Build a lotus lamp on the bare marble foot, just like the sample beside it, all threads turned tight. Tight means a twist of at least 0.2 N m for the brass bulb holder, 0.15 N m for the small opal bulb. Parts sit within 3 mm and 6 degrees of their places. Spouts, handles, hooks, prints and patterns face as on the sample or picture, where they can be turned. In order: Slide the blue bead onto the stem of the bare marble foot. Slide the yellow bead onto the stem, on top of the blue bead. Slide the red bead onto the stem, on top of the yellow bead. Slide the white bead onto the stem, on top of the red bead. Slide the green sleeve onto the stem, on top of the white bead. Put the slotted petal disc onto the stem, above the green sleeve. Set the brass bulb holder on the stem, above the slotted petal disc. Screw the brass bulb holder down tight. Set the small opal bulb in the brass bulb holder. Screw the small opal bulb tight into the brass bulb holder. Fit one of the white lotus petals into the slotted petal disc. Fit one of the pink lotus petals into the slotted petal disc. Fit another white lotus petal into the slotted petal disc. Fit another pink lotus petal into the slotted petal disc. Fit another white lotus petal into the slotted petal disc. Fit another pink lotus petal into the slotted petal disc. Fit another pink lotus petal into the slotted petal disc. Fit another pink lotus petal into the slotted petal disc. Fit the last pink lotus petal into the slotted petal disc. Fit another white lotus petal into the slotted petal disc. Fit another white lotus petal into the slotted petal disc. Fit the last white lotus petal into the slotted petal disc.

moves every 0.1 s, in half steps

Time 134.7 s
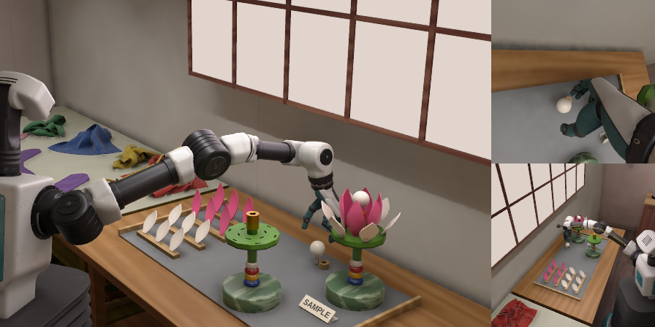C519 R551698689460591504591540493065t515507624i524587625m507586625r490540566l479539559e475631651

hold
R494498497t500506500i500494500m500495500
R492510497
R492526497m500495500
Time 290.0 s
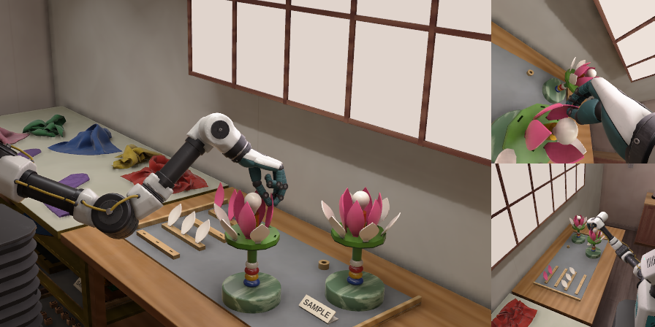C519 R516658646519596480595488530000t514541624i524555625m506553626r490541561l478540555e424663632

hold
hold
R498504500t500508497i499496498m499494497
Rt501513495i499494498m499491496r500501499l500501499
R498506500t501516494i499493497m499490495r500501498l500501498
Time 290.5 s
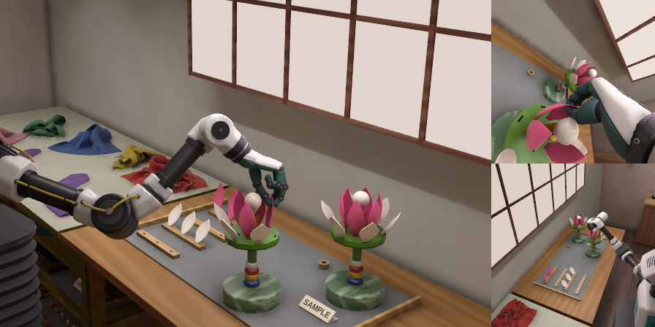C519 R516659646519596480595488530000t514542624i523554625m506553625r490541560l478540555e424663632

R498506500r500501497
R498508500l500501498
Rr500501498l500501498
hold
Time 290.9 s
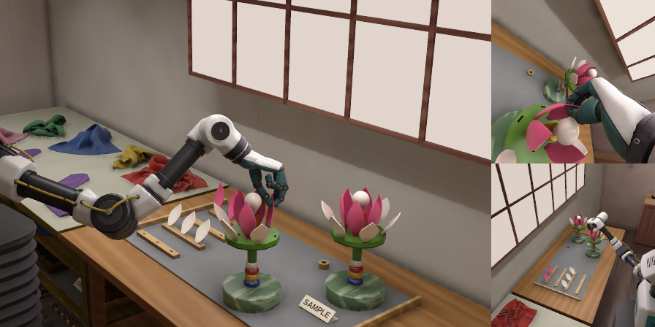C519 R516659646519596480595487530000t514542624i524554625m506553625r490542557l478542552e423663632

hold
R496502499500500500500t501507498i499496499m500495498
R496498501t499500500i500499500m500499500r500500501l500500501
R496496501t500498500i500502500m500502500
R496494501t500496500i500504500m500504500
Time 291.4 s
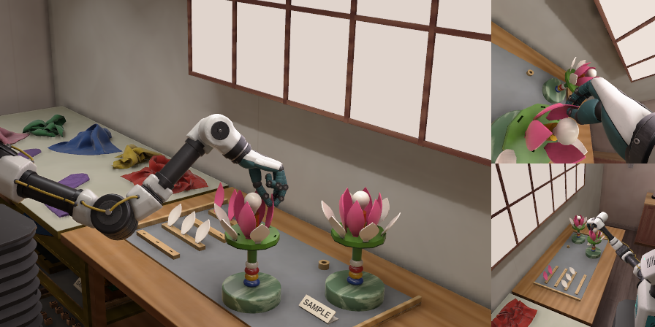C519 R516659646519596480594487530000t514541624i524555625m506554626r490543558l478542552e423663632

R495484503t500489500i500511500m500512499r500499502l500500501
R496468510t500486500i500512500m500513499r500498503l501497503
R493446521t501490500i500507500m500509500r500499503l501498503
R491434533502498498500t501492500m500503500l500499503
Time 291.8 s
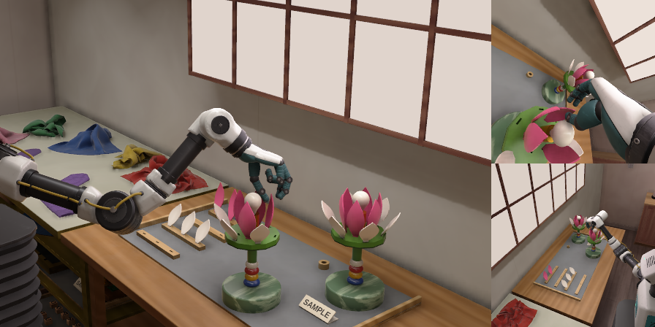C519 R516654648519596480595488530023t514529624i524566625m506566625r490541560l478540555e426662638

R486444563504494499500t501498500m500499500r500500502l500501503
R482468588504490501500t500500501m500499500r500500502
R476494610503490505500t500501500r500500502l501500502
R476510616503490507500r500500502
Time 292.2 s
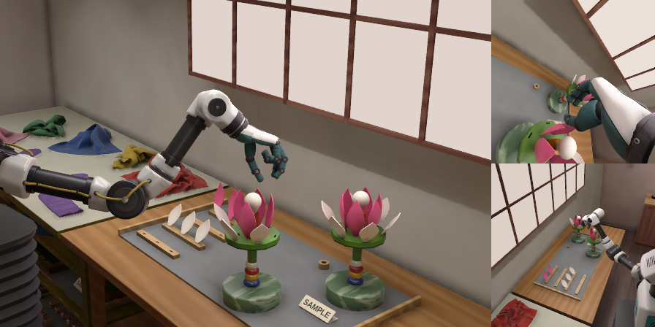C519 R514647663519597484593487535024t515527625i524566625m506566625r490541563l478540558e428660653

R471522619503490509500r500500502
R469530617502490511500r500500502l500499501
R468534614503492509500
R468536612503492509500r500499501
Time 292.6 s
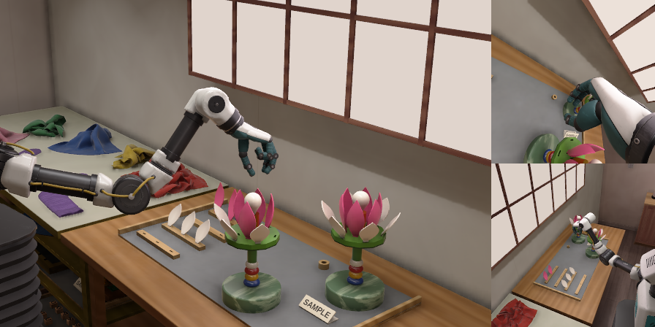C519 R508653687514598486591492540023t515528624i524566625m506566625r490541565l478539559e426663669

R466536612503490507500r500499501l501500501
R466534612505490507500
R464536612505490505500
R464536612505492505500
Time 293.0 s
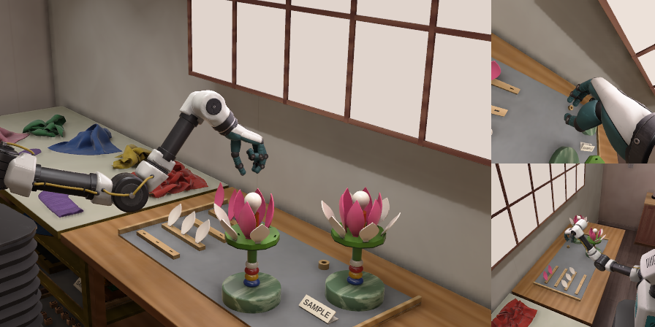C519 R502661709511599490589495546023t515528624i524566625m506566625r490540566l479539560e422668682

R464538612505492505500
R464538612505490505500
R462538609503490505500
R462538611505490505500
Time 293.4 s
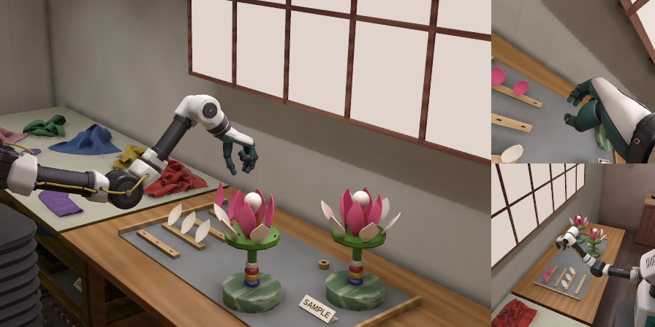C519 R496669731508599493586497551023t515528624i524566625m506566625r490540566l479539560e415670695

R462538609505492505500
R462538609505490505500
R461538607506490503500
R461538607508490503500
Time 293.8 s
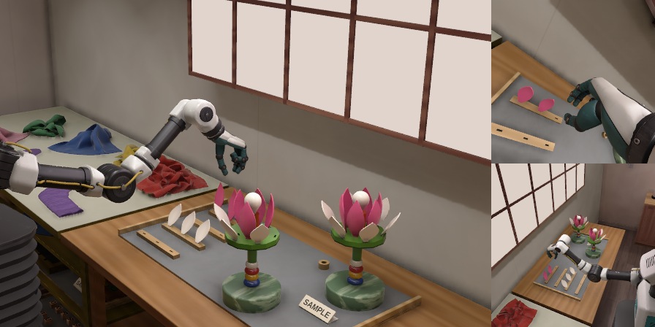C519 R489677753504600497582498557023t515528624i524566625m506566625r490540566l479539560e408670705

R461542603508490503500
R462542597506490503500
R470538574504492501500
R480530549
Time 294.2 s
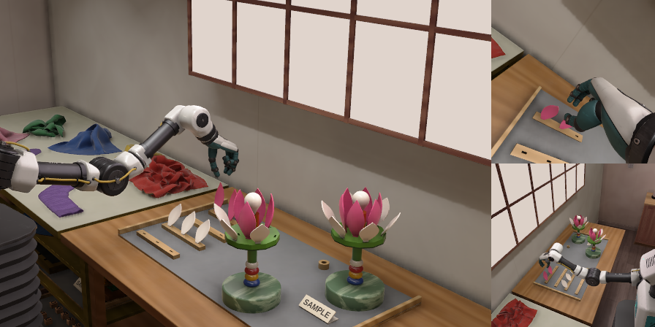C519 R482686772502600501579498562023t515528624i524566625m506566625r490540566l479539560e402668713

R490516523502498500500
hold
hold
hold
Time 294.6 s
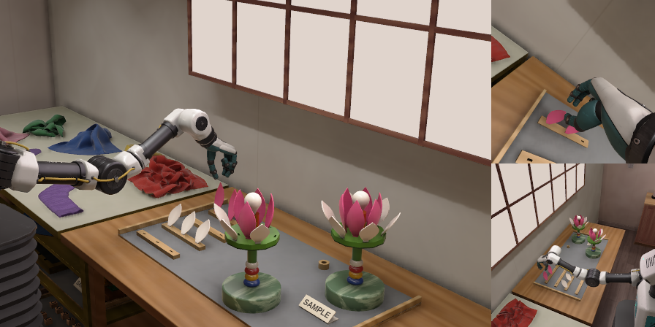C519 R481689775502600501578497563023t515528624i524566625m506566625r490540566l479539560e401668714

hold
R496508499t500504500i500496500m500495500
R496522499
R498538500i499496500m500495500
R498544500t500503500i499496500m500495500
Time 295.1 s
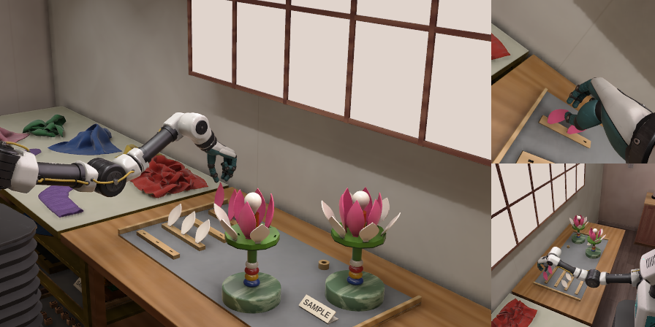C519 R481693775502600501578497563015t515531624i524562625m506561625r490540566l479539560e401670713

R498542500t500503500i500496500m500495500
R498530500t500503500i500496500m500495500
R496516499t499503500i500496500m500495500
R496504497t499503500i500496500m500495500
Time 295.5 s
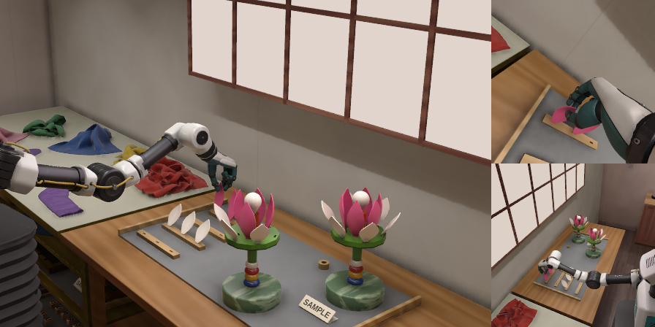C519 R482700775502600501578498563007t515535624i524558625m506555625r490540566l479539560e400673713

Rt500503500i500495500m500495500
Rt500504500i500495500
Rt500504500i500495500
Rt500502500i500499500m500498499
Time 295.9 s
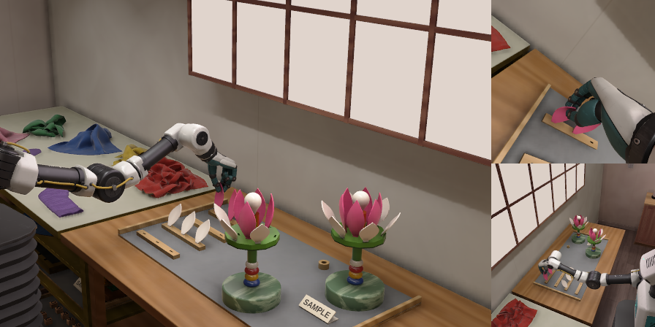C519 R482700775502600501578497563000t515537624i524552626m506552626r490540566l479539560e400673712

Rt500503499i499500499m500497498r500500498l500500498
Rt501505498i499499499m500495498r500500497
Ri499497499l500500497
Rr500500497
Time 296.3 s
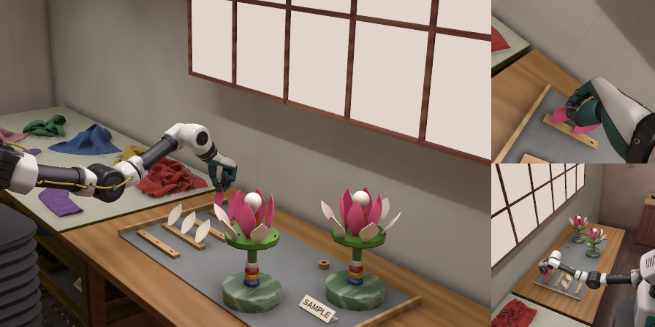C519 R482700775502600501578497563000t515537624i523552625m507551626r490540563l479539557e400673712

hold
Rt500505499i500499500r500501498l500501498
hold
hold
R498482502
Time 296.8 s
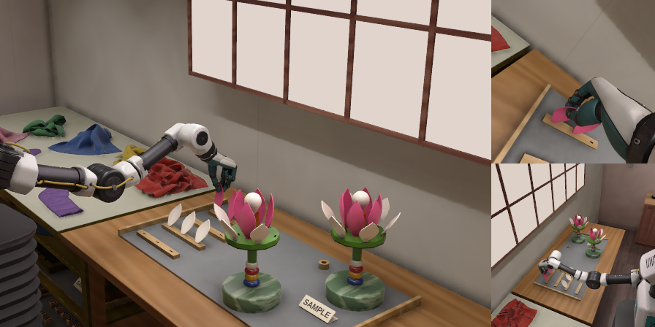C519 R482700775502600501578498563000t515537625i523552625m507550626r490541561l478540555e400673712

R498468502
R498456502502500498500
R496462499
R498472500
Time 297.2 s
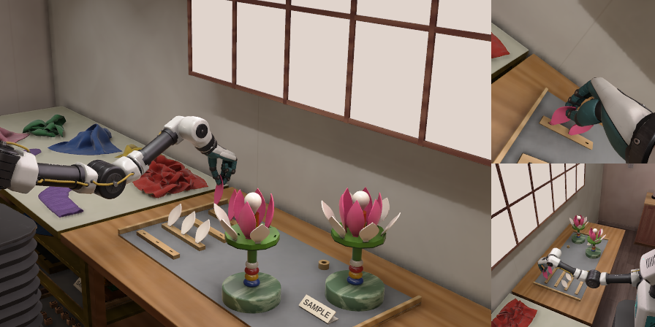C519 R482693775503600502578496563000t515537625i523552626m507550626r490541561l478540555e401671713

hold
hold
R496496499
hold
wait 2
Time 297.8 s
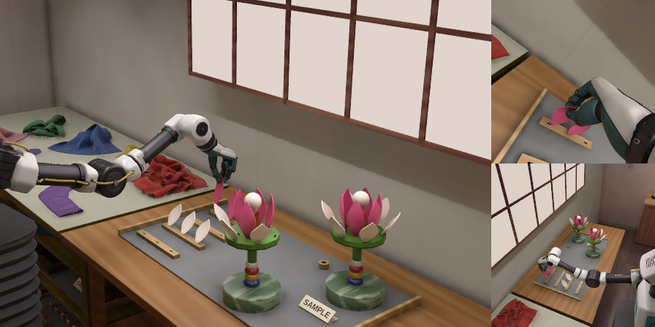C519 R482693775503600502578496563000t515537625i523552626m507550626r490541561l478540555e401670713

R503486484500504500500
R508476465498510500500
R516458438498516500500
R521446418498520500500
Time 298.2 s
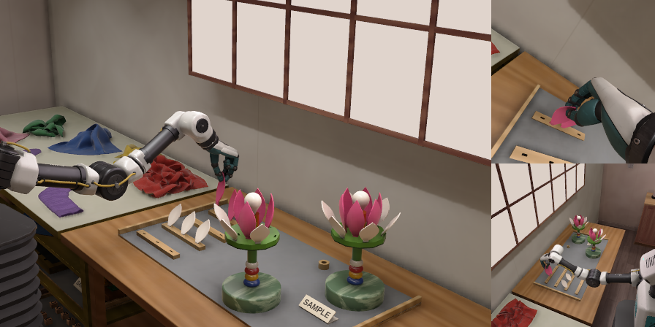C519 R484688767503600501582497557000t515537625i523552626m507550626r490541561l478540555e402671711

R526436403500524498500
R524436399499526496500
R522434398499526496500
R520432398501526496500
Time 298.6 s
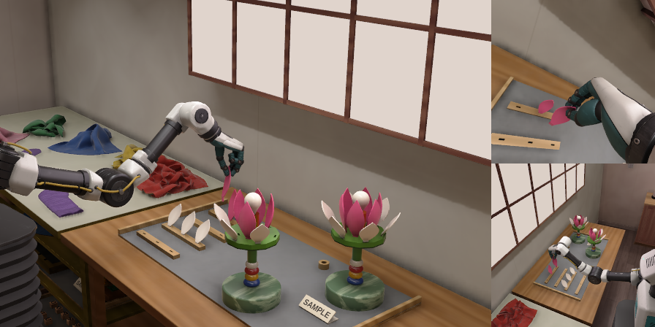C519 R490676747505600501591495542000t515537625i524552626m507550626r490541561l478540555e407673704

R521434396501526496500
R519434396501526496500i500498499m499498499
R519434396501526494500
R518434398501526494500
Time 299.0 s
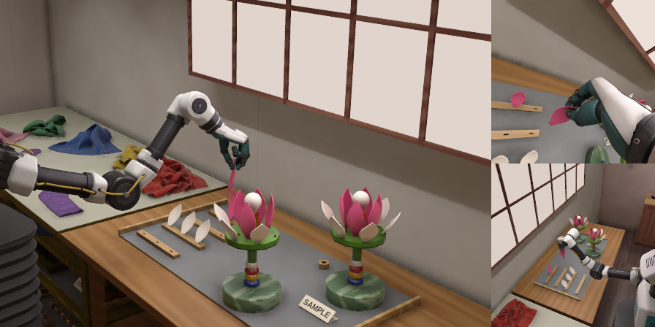C519 R494663727509600501597491525000t515537625i524552625m506550626r490541561l478540555e414672696

R519436396501526494500
R519434396501526494500
R519434396501526492500
R517434395501526492500
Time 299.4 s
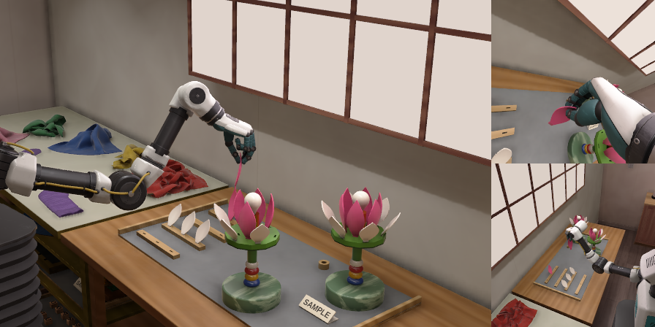C519 R499652706514599500599487507000t515537625i524552625m506550626r490541561l478540555e420668687

R515436395501526494500
R513436395501526496500
R513438393502526498500
R513438393503526496500
